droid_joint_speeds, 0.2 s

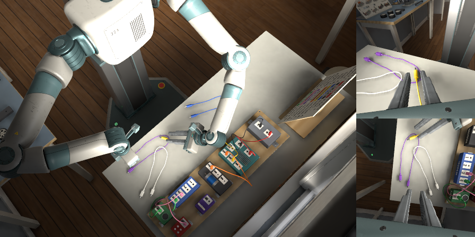R joints 101 64 -112 132 -94 78 -21, 441 -319 211, -1 0 -100, 100 -1 -1, 22. L joints 62 9 -96 69 125 -75 77, 428 -108 41, -71 -41 -57, -51 86 0, 26. Torso joints 801. Base. Camera 937 -375 1589, -33 21 -92, 68 73 -7

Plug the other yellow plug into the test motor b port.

[0.00, 0.00, 0.00, 0.00, 0.00, 0.00, 0.00, 0.83, -0.11, -0.04, -0.03, 0.04, -0.09, 0.12, 0.03, 0.80, 0.000, 0.000, 0.000, 0.00]
